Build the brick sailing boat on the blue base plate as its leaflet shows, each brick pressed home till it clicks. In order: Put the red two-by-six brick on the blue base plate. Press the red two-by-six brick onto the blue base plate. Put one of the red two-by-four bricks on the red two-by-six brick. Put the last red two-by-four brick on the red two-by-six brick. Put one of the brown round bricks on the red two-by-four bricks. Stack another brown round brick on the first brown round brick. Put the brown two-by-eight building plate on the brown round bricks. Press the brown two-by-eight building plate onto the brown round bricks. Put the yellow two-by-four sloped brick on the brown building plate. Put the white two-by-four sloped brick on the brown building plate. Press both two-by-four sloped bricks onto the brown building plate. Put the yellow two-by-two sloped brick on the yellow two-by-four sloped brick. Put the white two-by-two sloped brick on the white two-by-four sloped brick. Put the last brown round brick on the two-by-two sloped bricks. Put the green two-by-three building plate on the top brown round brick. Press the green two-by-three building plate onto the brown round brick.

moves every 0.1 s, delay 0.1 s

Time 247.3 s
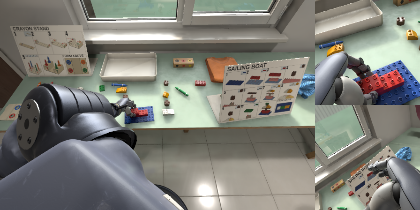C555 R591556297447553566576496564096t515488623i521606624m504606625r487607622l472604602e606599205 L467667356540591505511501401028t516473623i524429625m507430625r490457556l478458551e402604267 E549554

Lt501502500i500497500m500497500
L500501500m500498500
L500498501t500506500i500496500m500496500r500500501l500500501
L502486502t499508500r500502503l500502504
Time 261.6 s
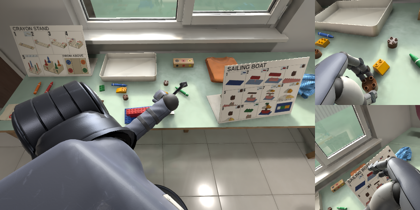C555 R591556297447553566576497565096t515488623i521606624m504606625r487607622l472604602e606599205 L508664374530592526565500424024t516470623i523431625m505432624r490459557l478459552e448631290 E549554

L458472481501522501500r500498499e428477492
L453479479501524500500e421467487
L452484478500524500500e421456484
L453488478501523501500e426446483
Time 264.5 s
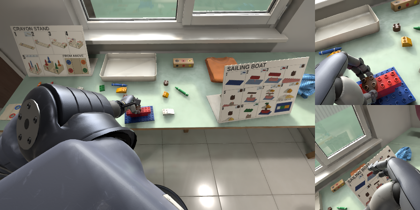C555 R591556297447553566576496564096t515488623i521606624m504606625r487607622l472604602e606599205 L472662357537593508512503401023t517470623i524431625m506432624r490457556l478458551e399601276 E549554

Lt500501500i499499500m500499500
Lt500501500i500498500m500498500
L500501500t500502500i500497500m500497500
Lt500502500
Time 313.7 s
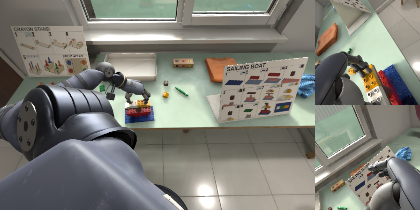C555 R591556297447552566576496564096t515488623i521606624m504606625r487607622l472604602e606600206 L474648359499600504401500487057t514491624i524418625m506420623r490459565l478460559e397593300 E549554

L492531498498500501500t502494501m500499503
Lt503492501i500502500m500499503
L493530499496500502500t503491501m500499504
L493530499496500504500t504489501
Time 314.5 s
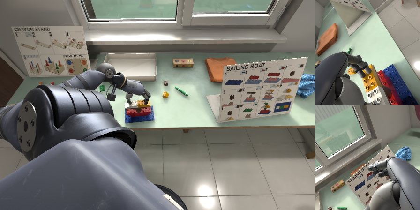C555 R591556297447552566576496564096t515488623i521606624m504606625r487607622l472604602e606600207 L474648360499600505401500487059t513493624i523419625m506420624r490459565l478460559e397593301 E549554

Lt505483500
Lt506482499
Lt506481499m501497504
Lt506480499i501504501
L493529499t506482499i501501500m501494504
L494522499496500502500t506482499m501493504
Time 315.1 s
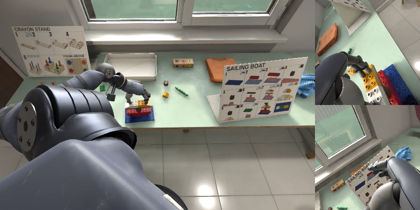C555 R591556297447552566576496564096t515488623i521606624m504606625r487607622l472604602e606600207 L474648360499600506401500488058t514492625i524418626m506419625r490459565l478460559e397593301 E549554

L495513500497500500500t506485499i500498500m500490504
L497502500497500499500t506486499m500490504
L499493500498500499500t506488499i499498500
L501491500
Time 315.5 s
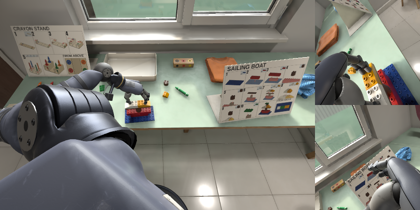C555 R591556297447553566576496565096t515488623i521606624m504606625r487607622l472604602e606599205 L473647358501600503401501488056t518483624i524415626m507408628r490459565l478460559e397593297 E549554

L501493500t500502501m500504498
Lt496511501m500505497
L500500500t496513500m500505497
Lt497510500i500499500
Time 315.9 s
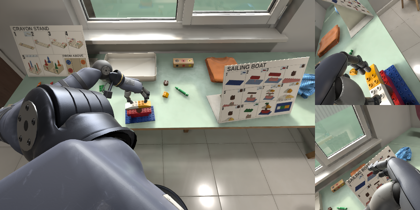C555 R591556297447553566576496565096t515488623i521606624m504606625r487607622l472604602e606599205 L473644358501600503401502488057t518485625i523414626m507412626r490459565l478460559e396592298 E549554

Lt498505500
L500501500
hold
hold
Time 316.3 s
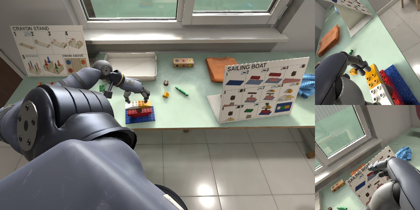C555 R591556297447553566576496564096t515488623i521606624m504606625r487607622l472604602e606599205 L473645358501600503401502488063t515492625i524414626m507414625r490459565l478460559e397592298 E549554

hold
L502488502i500499500
L506476506500497500500t500493500i500502500m500504500
L517480516498487499500t500497500i500501500m500503500
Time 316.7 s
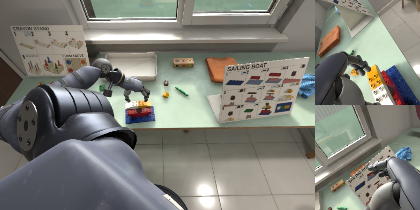C555 R591556297447553566576496564096t515488623i521606624m504606625r487607622l472604602e606599205 L475640359501600503401502486062t515491625i524414626m507415625r490459565l478460559e397591299 E549554

L528494526497477498500t500496500i500507500m500505500
L532506531497472498500t500496500i500503500m500505500
L531513530496471497500i500504500
L529516528496471495500
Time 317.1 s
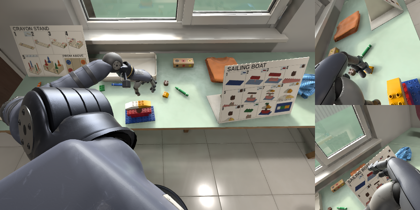C555 R591556297447553566576497564096t515488623i521606624m504606625r487607622l472604602e606599205 L487641370504600498413502451051t515486625i523419626m507421625r490459565l478460559e403594309 E549554

L528517527496471495500t500489499i500507499m500506499r500500498l501500499
L527517526495471495500t500498500i500501500m500502500r500500501l501501500
L527518526495472495500t500502500i500501500m500499500
L528521527495472495500i500499500l500500501
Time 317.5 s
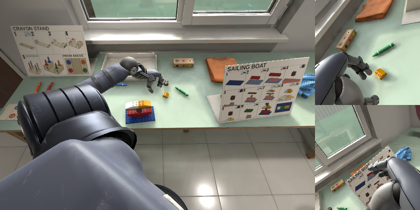C555 R591556297447553566576496564096t515488623i521606624m504606625r487607622l472604602e606599205 L498647382513599494440503420044t515482624i524422626m507424625r490459566l479461559e416606314 E549554

L528524525495473496500
L522525518496480497500
L514523511498489498500
L506515505500495499500
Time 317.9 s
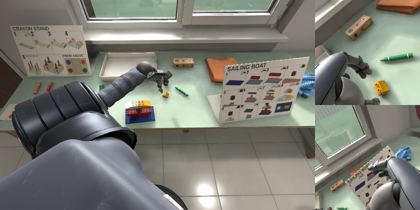C555 R591556297447553566576497564096t515488623i521606624m504606625r487607622l472604602e606599205 L507657390519598492466499406047t515485624i523422625m507422625r490459566l479461560e431616315 E549554

L502506501
hold
hold
L501508501t500498500
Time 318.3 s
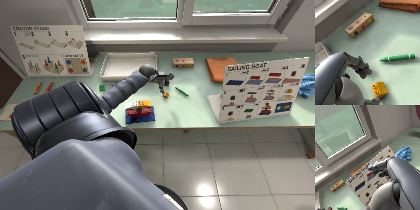C555 R591556297447553566576496564096t515488623i521606624m504606625r487607622l472604602e606599205 L508659391520598493467500405047t515485624i523422625m507422625r490459566l479461560e433617315 E549554

L502517503t500494500i500503500m500502500r500500499l500500499
L503525504t500499500i500501500m499500500r500501500l500501500
L503528504i500501500m500501500l500501500
L502525502
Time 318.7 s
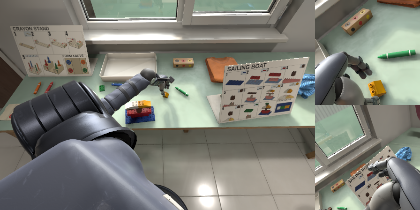C555 R591556297447553566576497564096t515488623i521606624m504606625r487607622l472604602e606599205 L509670392520598493467500405044t515483624i523423625m506423625r490460566l479462560e436619314 E549554

L500518500l500499500
L500510500
L500503500
hold
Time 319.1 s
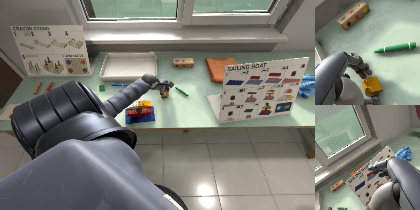C555 R591556297447553566576496564096t515488623i521606624m504606625r487607622l472604602e606599205 L509673392520598493467500405044t515483624i523423625m507423625r490460566l478461560e438620313 E549554

Lt500499500
Lt500495500i500503500m500502500r500500499
Lt501489498i500505499m500505499r500500497l501500498
Lt501484497i499508499m499508498
Lt500498500i500503500m500503500r500500501l500500501
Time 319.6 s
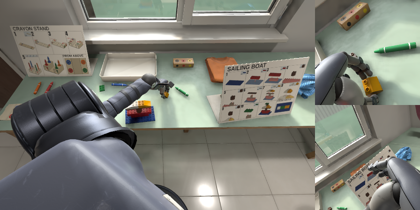C555 R591556297447553566576496564096t515488623i521606624m504606625r487607622l472604602e606599205 L509673392520598493467500405030t516473623i523428625m506428624r490460564l479461558e437620313 E549554

Lt499505501i501502501m500505501
Lt500492499i500504500m500503500r500499501l500500501
Lt502475493i499512497m499511497r500500497l500500497
Lt504465487i498516495m499515494l501500497
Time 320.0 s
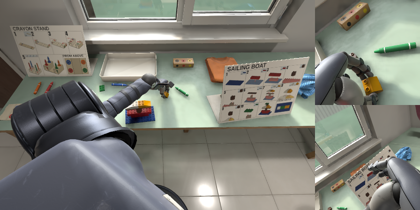C555 R591556297447553566576496564096t515488623i521606624m504606625r487607622l472604602e606599205 L509673392520598493467500405027t515472624i524431625m506431625r490460565l479461559e437620313 E549554

Lt503469487i498517494m499516493r500500497
Lt503467487i498519494m500518493r500500497l501499498
Ll500500498
Lr500500497l500500498
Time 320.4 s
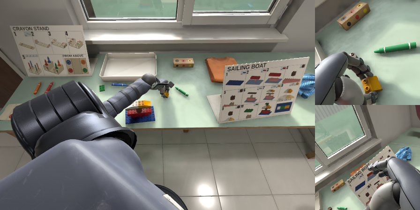C555 R591556297447553566576496564096t515488623i521606624m504606625r487607622l472604602e606599205 L509673392520598493467500405025t515472624i524432625m507431624r490460561l479460555e437620313 E549554

Li498517495m499517494r500500497l500500498
Lt503468487m499516494l500499498
L500493500t503470488i498516495m499515494r500499498l500499498
L499479501l500499498
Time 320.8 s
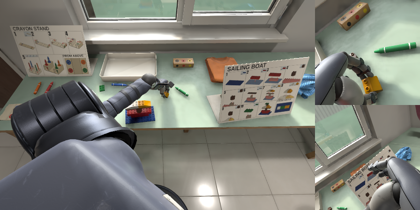C555 R591556297447553566576496564096t515488623i521606624m504606625r487607622l472604602e606599205 L509672392520598493467500405025t515472624i524432625m507431625r490460558l479459553e437620313 E549554

L496464504501497500500t503471489i498515496
L491454508501494500500r499499499l500499499
L484451510502491499500m499514495
L477453508503490498500
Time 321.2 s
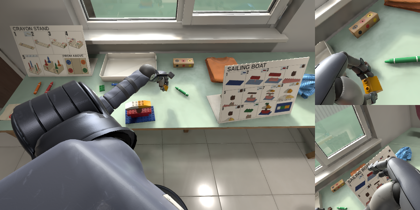C555 R591556297447553566576496565096t515488623i521606624m504606625r487607622l472604602e606599205 L505654396521598497475502403025t515472624i524432625m507431625r490459557l478458551e433617315 E549554

L472460495502489499500t503472490i498514496r500498499
L470469477501488499500
L470478462500488499500t503473490
L471484454499488500500
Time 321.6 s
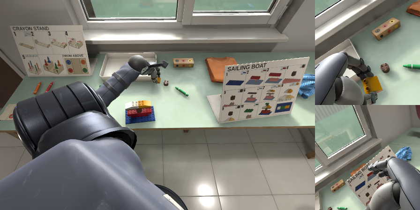C555 R591556297447553566576497565096t515488623i521606624m504606625r487607622l472604602e606599205 L493640388523597503492505400025t515472624i524432625m506431625r490457556l478458551e425617307 E549554

L473488451498489501500
L474492451496489501500
L475497453496490501500e485500459
L476504454496491500500e486498455
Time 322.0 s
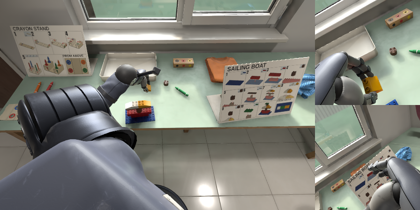C555 R591556297446553566576497565096t515488623i521606624m504606625r487607622l472604602e606599205 L482636368522597504508502400025t515472624i524432625m506431625r490457556l478458551e418618289 E549554

L481513464497493500500
L489521480
L497520493
L500512499
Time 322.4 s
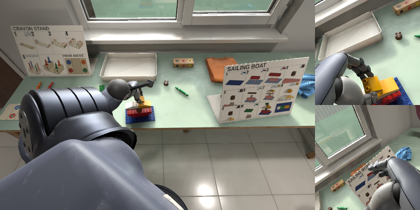C555 R591556297447553566576496565096t515488623i521606624m504606625r487607622l472604602e606599205 L477643358522598503515500401025t515472624i524432625m506431625r490457556l478458551e415617276 E549554

hold
hold
hold
hold
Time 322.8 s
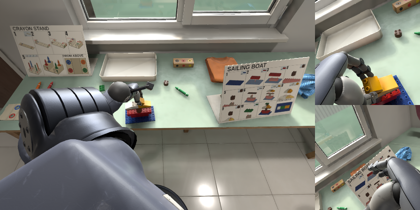C555 R591556297447553566576496564096t515488623i521606624m504606625r487607622l472604602e606599205 L477644358522598503514499401025t515472624i524432625m506431625r490457556l478458551e415618275 E549554

hold
L500499500
hold
hold
hold
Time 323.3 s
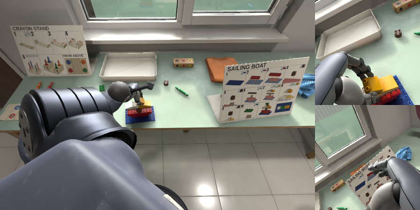C555 R591556297447553566576496564096t515488623i521606624m504606625r487607622l472604602e606599205 L477643358522598503514499401025t515472624i524432625m506431625r490457556l478458551e415617275 E549554

L500501500
L500502501500499500500
L499504501
L500505500
L500507499
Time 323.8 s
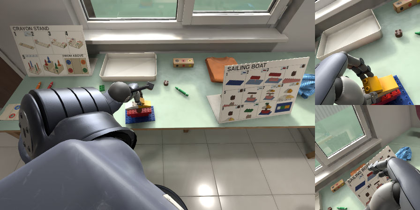C555 R591556297447553566576496564096t515488623i521606624m504606625r487607622l472604602e606599205 L477645358522598503515499401025t515472624i524432625m506431625r490457556l478458551e416618275 E549554

L499509499
L499512498
L499514498t504472490
L498513498
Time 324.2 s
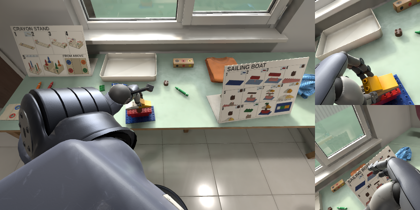C555 R591556297447553566576496564096t515488623i521606624m504606625r487607622l472604602e606600205 L477646358522597504515501401025t515472624i524432625m507431625r490457556l478458551e416618274 E549554

Lt503470489i498515496
Lt503469488
Lt503469487i497516495m499515494
L499511499t502472489i497515496m499514495
L499506500t502477493i498512497m499511497
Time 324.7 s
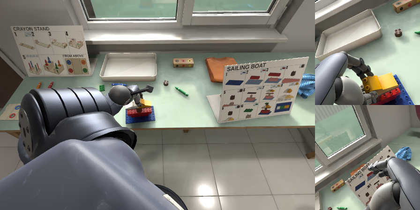C555 R591556297447553566576496564096t515488623i521606624m504606625r487607622l472604602e606600206 L477646358522597505515501401025t516471624i524431625m507431624r490457556l478458551e416618273 E549554

L500501501t501484495i499509498m499508498
L500500501t501494498i500503499m500503499
Lt501500500i500499500m501500500
Lt501501500i500498500m500498500
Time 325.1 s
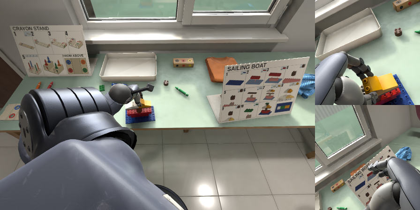C555 R591556297447553566576496564096t515488623i521606624m504606625r487607622l472604602e606599205 L477646358522598503515500401028t516474624i524430625m507430625r490457556l478458551e416618274 E549554

L500500500t500501500i500497500m500497500
Lt500501500i500497500m500497500
L499498501t500505500i500496500m500496500
L498487501t500508500i500496500m500496500r500500503l500500503
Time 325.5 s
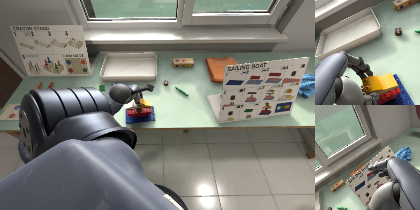C555 R591556297447553566576496564096t515488623i521606624m504606625r487607622l472604602e606599205 L477646358522598503515499401034t516476624i524426625m507426625r490457556l478458551e416618274 E549554

L493476502501499500500m500498500r500501504l501502505e492494510
L479476508503494499500t499506500i500497500m500497500r500502507l500501503e490492501
L463483515505489498500r500501504l501502504
L453494518508486497500r500500503
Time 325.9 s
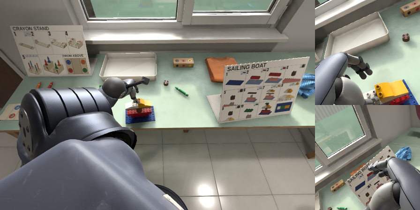C555 R591556297447553566576497565096t515488623i521606624m504606625r487607622l472604602e606599205 L468637362523597509523503403046t515484624i524423625m507423625r490459562l478460556e413616274 E549554

L450504519510484497500r500500502l501501503
L451509519510483498500r500500502l500500502
L452511519510483499500
L452511520510483499500r500501501l500500501e510505486
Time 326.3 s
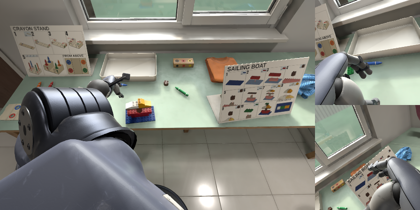C555 R591556297447553566576496565096t515488623i521606624m504606625r487607622l472604602e606599205 L445640372521593530548516414047t515485624i524422625m507422625r490459565l478461559e416617263 E549554

L451511520508483498500r500501501e500499495
L451511520506482497500e499500503
L451511521505482497500e505506509
L452510521502482496500e507508515
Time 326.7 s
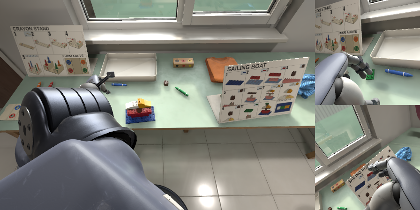C555 R591556297447553566576496564096t515488623i521606624m504606625r487607622l472604602e606599205 L426644380517590541567520428047t515485624i524422625m507422625r490460566l479461559e417617263 E549554

L453510521499482495500e505507522
L452510522498482494500e502504528
L452510522496483494500
L452509522495483494500
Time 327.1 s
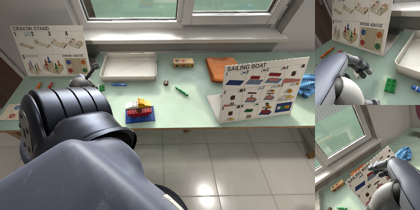C555 R591556297447553566576496564096t515488623i521606624m504606625r487607622l472604602e606599205 L405648389514590542584512447047t515485624i524422625m507422625r490460566l479461559e417619274 E549554

L452510522495484494500
L453512521496484495500
L456514519496486496500e497492536
L468518514497490497500e498493526
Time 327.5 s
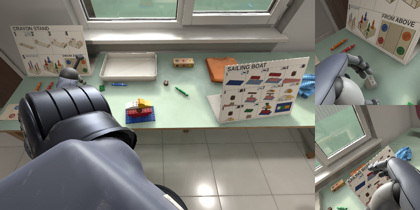C555 R591556297447553566576496564096t515488623i521606624m504606625r487607622l472604602e606599205 L385653397513591539594501467047t515485624i524422625m507422625r490460566l479461559e416617290 E549554

L481518508499494499500
L492512503
L498504501
hold
